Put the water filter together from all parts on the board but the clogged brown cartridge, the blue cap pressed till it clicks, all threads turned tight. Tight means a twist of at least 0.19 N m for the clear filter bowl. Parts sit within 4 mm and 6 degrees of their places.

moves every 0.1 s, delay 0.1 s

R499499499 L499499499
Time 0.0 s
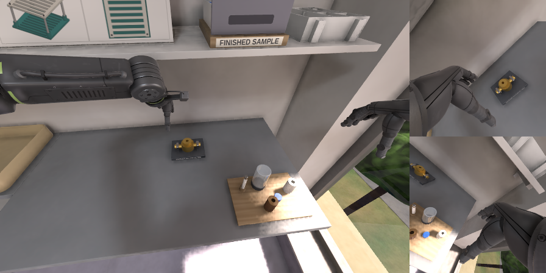C543 R592561317500600500492500600081t513490603i518589604m503590605r489590602l476588586e619512223 L472578355500600500508500400080t513510603i518411604m503410605r489410602l476412586e410523290

B499499495
B497498481
B493496464
B490494449
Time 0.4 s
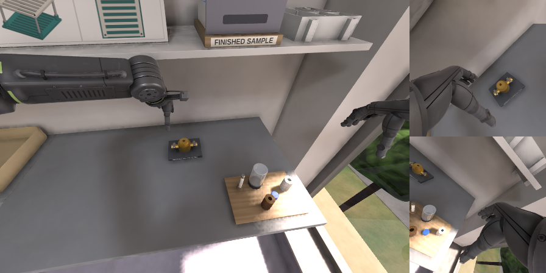C543 R592561317500600500492500600081t513490603i518589604m503590605r489590602l476588586e619512225 L472578355500600500508500400080t513510603i518411604m503410605r489410602l476412586e410523288

B489493440
B489493437
B489493440
L498501500 B490494449
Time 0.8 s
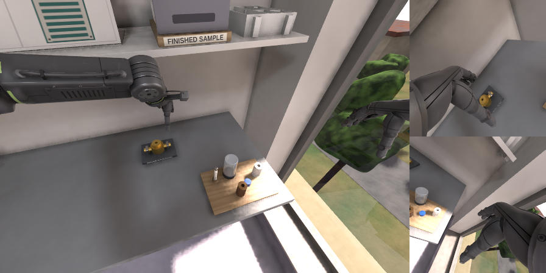C543 R592561317500600500492500600081t513490603i518589604m503590605r489590602l476588586e617512226 L472578355500600500508500400080t513510603i518411604m503410605r489410602l476412586e407523288

B493495463
B497498480
hold
hold
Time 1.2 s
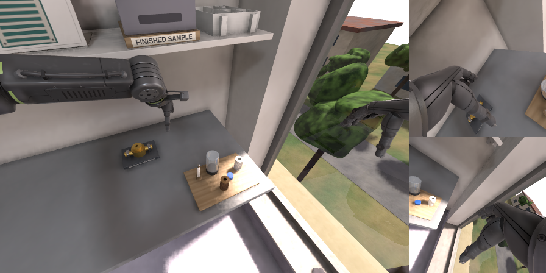C543 R591561318500600500492500600081t513490603i518589604m503590605r489590602l476588586e618512224 L472578355500600500508500400080t513510603i518411604m503410605r489410602l476412586e409523290

hold
hold
hold
hold
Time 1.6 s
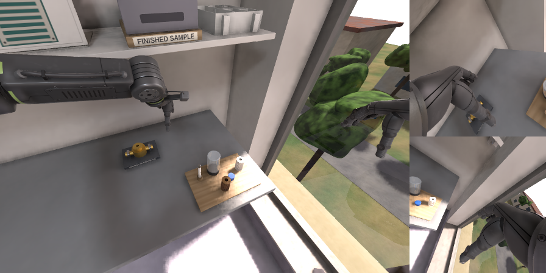C543 R592561317500600500492500600081t513490603i518589604m503590605r489590602l476588586e619512223 L472578355500600500508500400080t513510603i518411604m503410605r489410602l476412586e411523290

hold
hold
hold
Lr500502500
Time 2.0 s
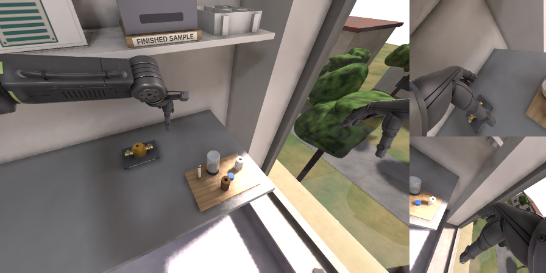C543 R592561317500600500492500600081t513490603i518589604m503590605r489590602l476588586e619512223 L472578355500600500508500400080t513510603i518411604m503410605r489410602l476412586e410523290

Li501500500m501500500r500521501l501508504
Li502500500r501546487l503534504
Lm502500500r502551465l506553486
Lr502534454l505545465
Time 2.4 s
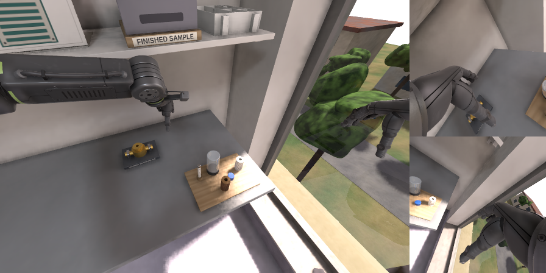C543 R592561317500600500492500600081t513490603i518589604m503590605r489590602l476588586e619512223 L472578355500600500508500400080t513510603i519411604m504410605r490444598l478434592e410523290

Lr501512467l503522463
Lr501502488l500503478
Lr500500498l500500493
L501500497t500497501i500506501m500503500r500500498l500499496
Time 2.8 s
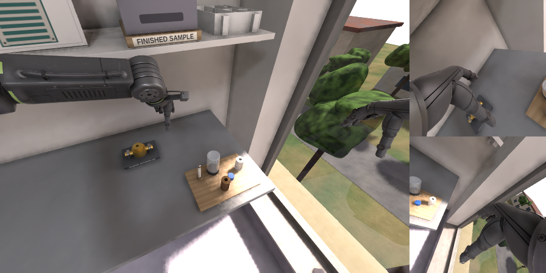C543 R592561317500600500492500600081t513490603i518589604m503590605r489590602l476588586e619512223 L472578355500600500508500400080t513511603i520411604m505410605r492467558l482468554e410523290

L509502492t500491501i500512501m500509500
L519507485500501500500t500489501i500514501m500512500r500500498
L531518478t500488500i500512500m500512500
L539528473500502500500t500489500i500511500m500512500
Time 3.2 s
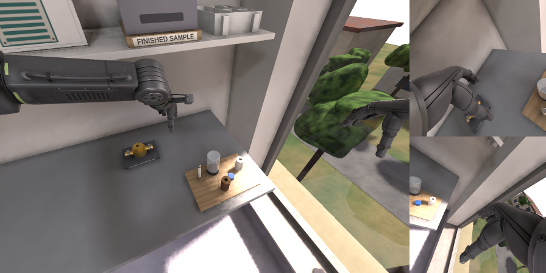C543 R592561317500600500492500600081t513490603i518589604m503590605r489590602l476588586e619512223 L476579352500600500507500400066t513501605i520424606m505420605r492466556l482467551e412523291

L541539472500503500500t500488500i500511500m500512500e526509518
L538547473500503500500t500486500i500511500m500512500e529515520
L532554476500503500500t500488500i500511500m500512500e528522520
L525557480t500490500i500506500m500507500e524527519
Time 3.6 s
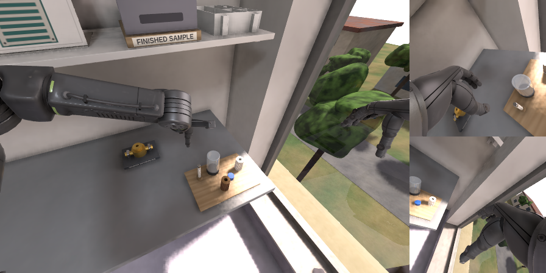C543 R592561317500600500492500600081t513490603i518589604m503590605r489590602l476588586e619512223 L489593344499600500504500400038t513487605i520437606m505435605r492467556l482467550e420526296

L518555485t500497500i500504500m500505500e521531517
L511550490500501499500t500497500m500503500e516529513
L506538494t500497499i500503499m500503499r500500499
L502525497t501487497i500507498m500507498r500500498l500500498
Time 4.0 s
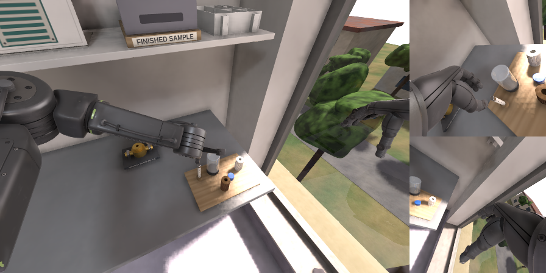C543 R592561317500600500492500600081t513490603i518589604m503590605r489590602l476588586e619512223 L496611339499600500503500400025t513480605i520443606m505442605r492467556l482467550e427535302

L500513498t500497500i500501500m500501500r500500499l501500500
L499507498t500492498i500503499m500504499r500499499l501500499
Lt499506501i500496501m500497501r500500501l500500501
L499501499r500500501
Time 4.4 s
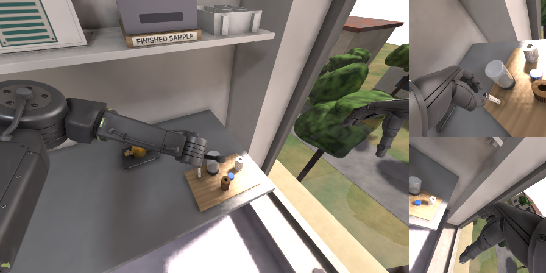C543 R592561317500600500492500600081t513490603i518589604m503590605r489590602l476588586e619512223 L496616339500600500503500400013t513472603i520447604m505446604r492466554l482467550e429539304

hold
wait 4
L498498498
hold
hold
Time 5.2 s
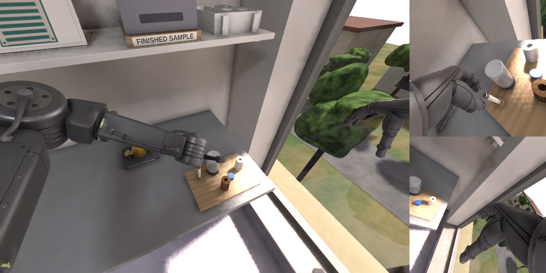C543 R592561317500600500492500600081t513490603i518589604m503590605r489590602l476588586e619512223 L496616339500600500503500400023t512479604i520443605m505443605r492466555l482467550e428539304

hold
L499501499
L499510500
L499520500
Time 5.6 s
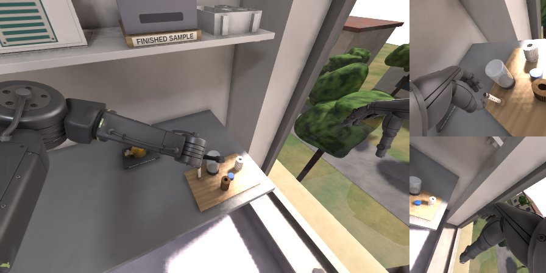C543 R592561317500600500492500600081t513490603i518589604m503590605r489590602l476588586e619512223 L496616339500600500503500400023t512479604i520443605m505443605r492466555l482467550e428539304

L499529501e505517504
L499534501t500498500i500503500m500502500e506520504
L499534500t500496500i500505500m500505500e507522504
L499531499t500496500i500505500e505521503
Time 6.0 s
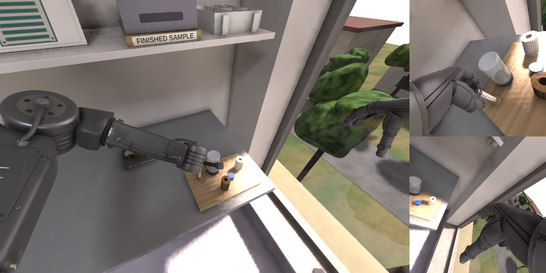C543 R592561317500600500492500600081t513490603i518589604m503590605r489590602l476588586e619512223 L496625339500600499503499400021t512478604i520445605m505444605r492466555l482467550e430544305

L499522499501500500500t500496500i500505500m500505500e503516502
L499514498t500497500i500505500m500505500e502511501
Lt500497500m500505500e503505501
L499502499t500497500
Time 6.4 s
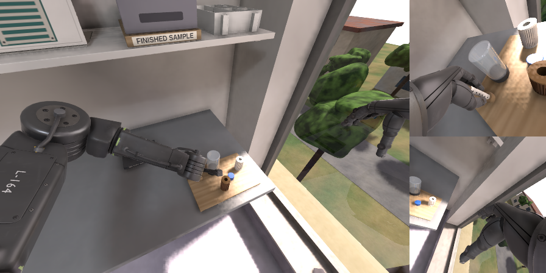C543 R592561317500600500492500600081t513490603i518589604m503590605r489590602l476588586e619512223 L496632339500600500503500400010t512473604i520451606m505450605r492466555l482467550e431550306

Lt500497500
Lt501500500i500501500
L499500499t501496499i500504499m500503499r500500499l501500499
Lt501492497i499505498m500504498r500500497l501500498
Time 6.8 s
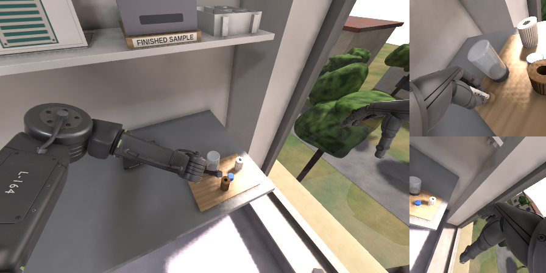C543 R592562317500600500492500600081t513490603i518589604m503590605r489590602l476588586e619512223 L496634339500600500503500400008t513472604i520452606m505452605r492466555l482467550e432551306

L499496499
L499488499t500491497i499505498m499504498l500500498
L498480500t500492498r500500498l500500498
L495476501500499500500r500500498
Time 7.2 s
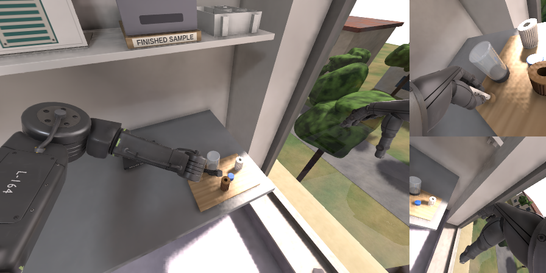C543 R592562317500600500492500600081t513490603i518589604m503590605r489590602l476588586e619512223 L496632339500600500502500400005t513471604i520453605m505453605r492467553l482467548e431550306

L486475505500498500500r500500498l501500498
L471476511500495500500e477481491
L457478518500493500500r500500498l500500498e471482488
L446480523500491500500e463485484
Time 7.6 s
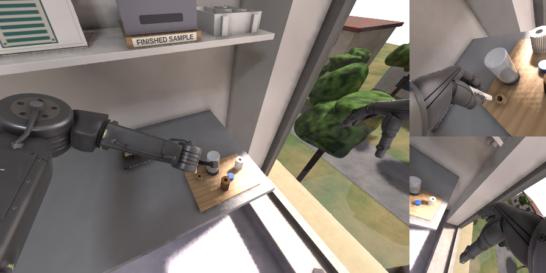C543 R592561317500600500492500600081t513490603i518589604m503590605r489590602l476588586e618512223 L490624342500600500506500400005t512471604i520453605m505453605r492467551l483467546e427545304

L441482526500491500500e462487482
L438485527500490500500r500499498l500499498e465492482
L437487528500490500500e467493481
L437490528500490500500e472496483
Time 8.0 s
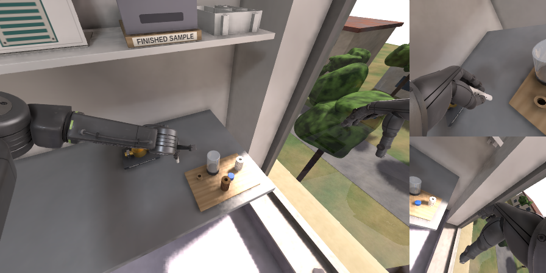C543 R592561317500600500492500600081t513490603i518589604m503590605r489590602l476588586e619512223 L471618351500600500516500401005t512471604i520453605m505453605r492466548l482466544e415540298

L437491528501490500500e474498483
L436493528501491501500r499499499l500499499e476501484
L436495528501491501500e477508485
L436498528500492501500e480512487
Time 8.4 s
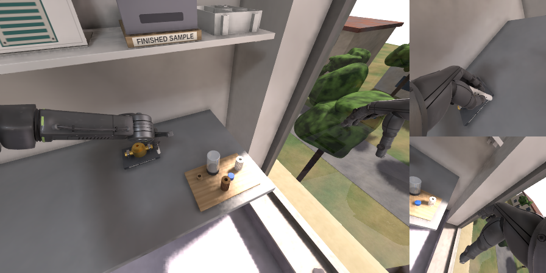C543 R592561317500600500492500600081t513490603i518589604m503590605r489590602l476588586e619512223 L450615360500600500527500404005t512471604i520453605m505453605r492465547l482465543e405539292

L439501526500492500500
L444504523500494500500
L455505519501496500500
L469506513
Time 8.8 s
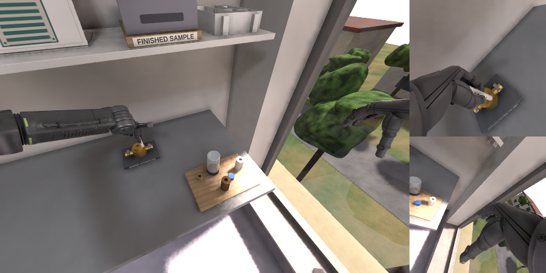C543 R592561317500600500492500600081t513490603i518589604m503590605r489590602l476588586e619512223 L430616369500600500535500406005t512471604i520453605m505453605r491465547l482465542e400543288

L481504507
L490503503501499501500
L495501501
hold
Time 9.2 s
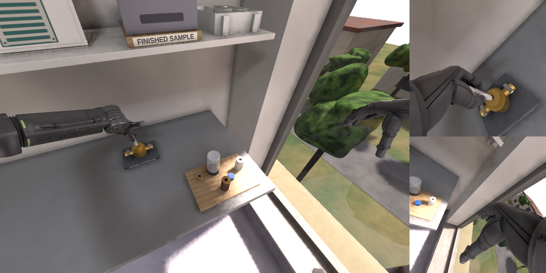C543 R592561317500600500492500600081t513490603i518589604m503590605r489590602l476588586e619512223 L424618371500600500536500407005t512471604i520453605m505453605r491465547l482465542e398545287

hold
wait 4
L501500499
hold
hold
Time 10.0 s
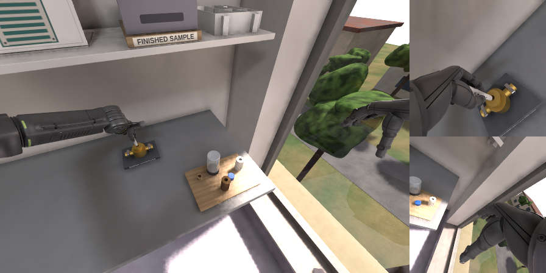C543 R592561317500600500492500600081t513490603i518589604m503590605r489590602l476588586e619512223 L424618372499600501536501407005t512471604i520453605m505453605r491465547l482465542e398545287

L500499499
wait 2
L500500499499500500500
L501502501499500501500
L502504502498500502500
L501505501499500502500
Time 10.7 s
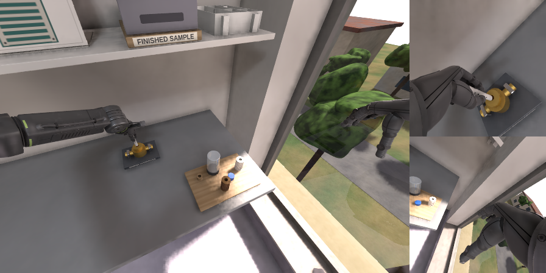C543 R592561317500600500492500600081t513490603i518589604m503590605r489590602l476588586e619512223 L424618372499600500536500407005t512471604i520453605m505453605r491465547l482465542e399545288

L501506500
L500507499
L500507499
L499507499
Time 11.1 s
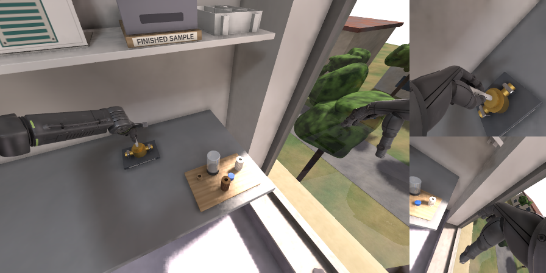C543 R592561317500600500492500600081t513490603i518589604m503590605r489590602l476588586e619512223 L424620372497600499536500407005t512471604i520453605m505453605r491465547l482465542e400546289

L499507499
L500507499
L500506499
L500504499
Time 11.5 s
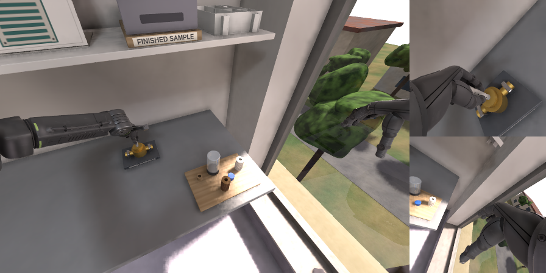C543 R592561317500600500492500600081t513490603i518589604m503590605r489590602l476588586e619512223 L424623372497600499536500407005t512471604i520453605m505453605r491465547l482465542e401548290

hold
hold
hold
Lt501493498m500502499r500499500
Lt500497499i499502499m500501499
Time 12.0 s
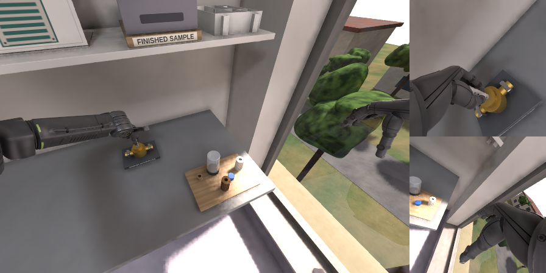C543 R592561317500600500492500600081t513490603i518589604m503590605r489590602l476588586e619512223 L424624372497600499536500407005t512471604i520453605m505453605r491465547l482465542e401549290

Lt500501500i500499500m500499500r500501500
L499497499r500501500
L499487498t500501500i500499500m500499500
L500475498t500501500i500498500m500498500e498486497
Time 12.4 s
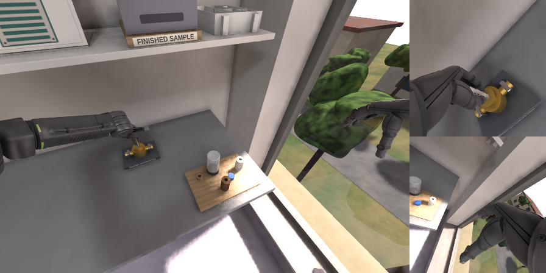C543 R592561317500600500492500600081t513490603i518589604m503590605r489590602l476588586e619512223 L424624372497600499536500407007t512472604i520452605m505452605r491465547l482465542e401548290

L500464499t500504500i500496500m500496500e497481495
L503459498t500510500i500489500m500489500r500500503l500500502e497479494
L511463497500501500500t501515500i500484500m500484500r500501503l500501503e500480496
L523470495500503500500t501517500i500482500m500482500r500501506l501502505
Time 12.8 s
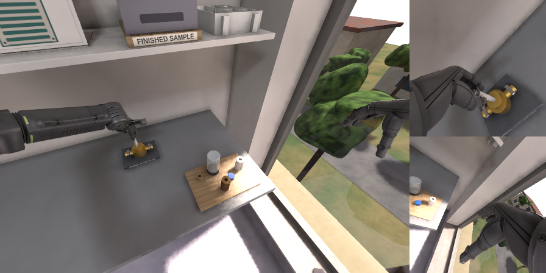C543 R592561317500600500492500600081t513490603i518589604m503590605r489590602l476588586e619512223 L424614372497600499537500407016t512476604i520448605m505448605r491466547l482465543e400543288

L538479492500505500500t500511500l501503504
L552485490500507499500m501494500l501501504
L561489488500508499500r500500502l500500503
L565493487500509499500r500500502l500500501e524493516
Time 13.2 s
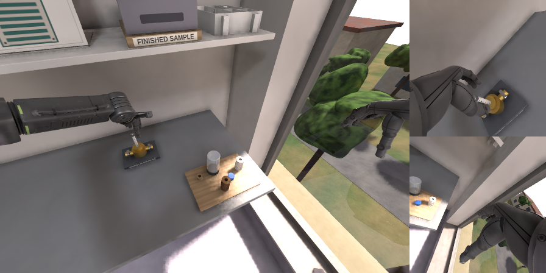C543 R592561317500600500492500600081t513490603i518589604m503590605r489590602l476588586e619512223 L435606371498600499532500405048t512491604i520430605m505430605r491467553l482467548e402539289

L567497486500509499500l500500501e529493518
L567499486500509499500e532495519
L568502486500509499500e534498519
L567503486500509499500e536500519
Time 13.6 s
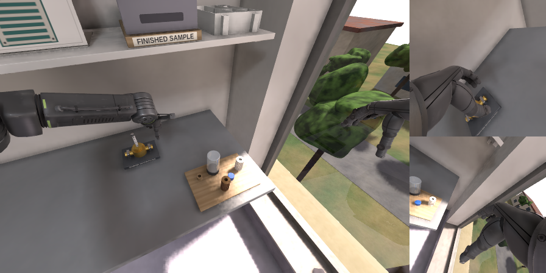C543 R592561317500600500492500600081t513490603i518589604m503590605r489590602l476588586e619512223 L457604367498600500522500403049t512492604i520430605m506430605r492467555l482467550e410536295

L567505486500509499500e539503519
L567505486500509499500e542504518
L567506487500509499500e543505516
L566507487500509499500e545508515
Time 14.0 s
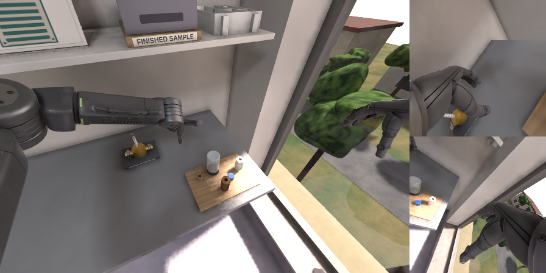C543 R592561317500600500492500600081t513490603i518589604m503590605r489590602l476588586e619512223 L480606363498600500512500401049t512492604i520430605m506430605r492467555l482467550e423536301

L566509486500509499500e547510513
L566510486500509499500e549512511
L566512486500509499500e549514508
L566514486501509499500e552517506
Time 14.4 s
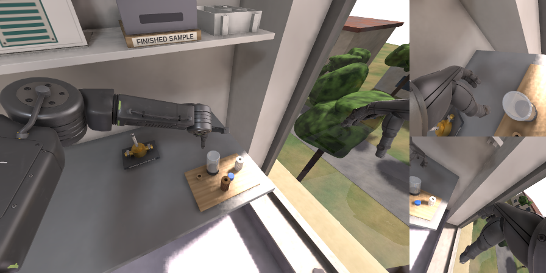C543 R592561317500600500492500600081t513490603i518589604m503590605r489590602l476588586e619512223 L502609359499600499502500400049t512492604i520430605m506430605r492467555l482467550e438539306

L565516486501509499500e551525504
L563519487501509499500e545535501
Re501500501 L556521488500508499500e540544499
L546523490500507499500e532547496
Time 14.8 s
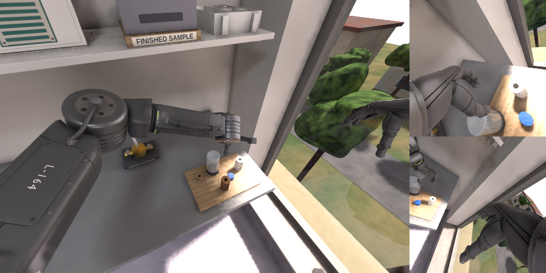C543 R592561317500600500492500600081t513490603i518589604m503590605r489590602l476588586e618512223 L524614356499600500492500400049t512492604i520430605m506430605r492467555l482467550e454546308

L531520493e523539495
L517517496e513529495
L507511498501501499500e506519497
L502507498e502514498
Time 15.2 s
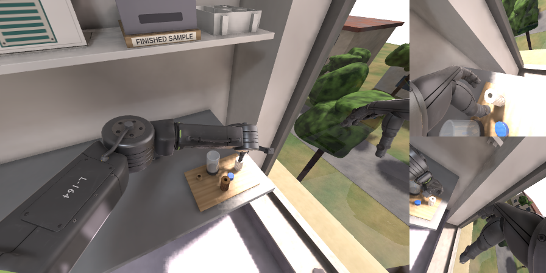C543 R591561317500600500492500600081t513490603i518589604m503590605r489590602l476588586e618512223 L537621353499600499486499401049t512492604i520430605m506430605r492467555l482467550e463559306

hold
hold
hold
hold
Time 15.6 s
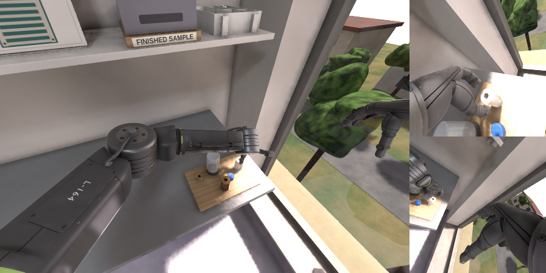C543 R592561317500600500492500600081t513490603i518589604m503590605r489590602l476588586e618512223 L538623353500600500485500401049t512492604i520430605m506430605r492467555l482467550e463563306

hold
hold
hold
L498499499
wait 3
L499508500e502511498
L499517500t501496500i500503500m500502500e503522496
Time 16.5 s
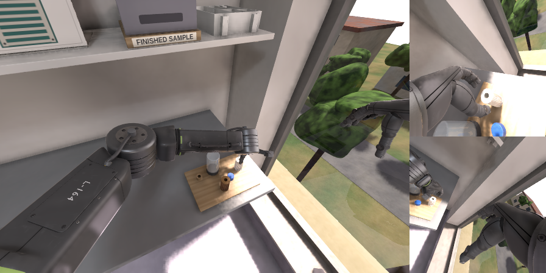C543 R591561317500600500492500600081t513490603i518589604m503590605r489590602l476588586e618512223 L538623353500600500485500401049t512492604i520430605m506430605r492467555l482467550e463563306

L499524500t501494500i500506500m500505500e503529494
L499525499e503530493
L499519499t500495500i500505500m500505500e502526493
L499512498t500496500i500505500m500505500
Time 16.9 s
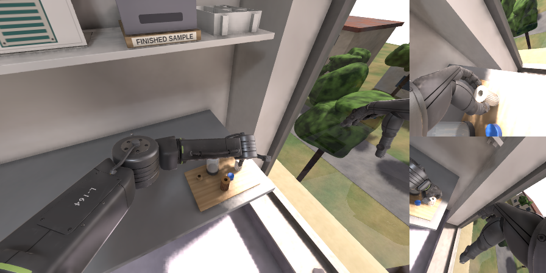C543 R591561317500600500492500600081t513490603i518589604m503590605r489590602l476588586e618512223 L538631354500600500485500401039t513487604i520435605m506435605r492467555l482467550e464570305

Lt500496500i500505500
L499502499t500497500i500505500m500504500
Lt500496500i500505500m500504500
Li500505500m500504500
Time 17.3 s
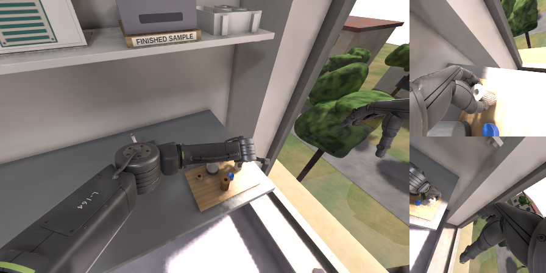C543 R592561317500600500492500600081t513490603i518589604m503590605r489590602l476588586e618512223 L538633354500600500485500401030t513483604i520440605m506440605r492467555l482467550e464575303

Lt500501500i500499500m500504500
Lt500499500i499501500m499500500
L499493499t500493499i499503499m500501499l500500499
L499481499t501488498i499506499m500503499r500500498l501500498
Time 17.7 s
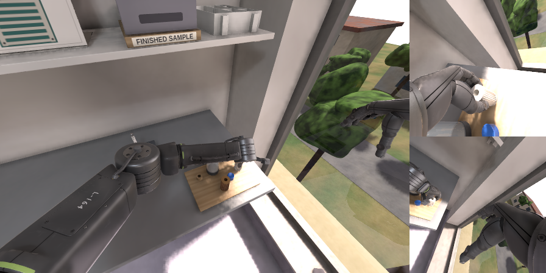C543 R591561317500600500492500600081t513490603i518589604m503590605r489590602l476588586e618512223 L538633354500600500485500401029t513483605i520441605m505441605r492467555l482467550e464575303

L498467499t500491498i500505499m500503499
L496456499m500504499r500500497l501500498
L491450500500501500500t500492499i499506499l500500498
L484450502m500505499r500500498e483466509
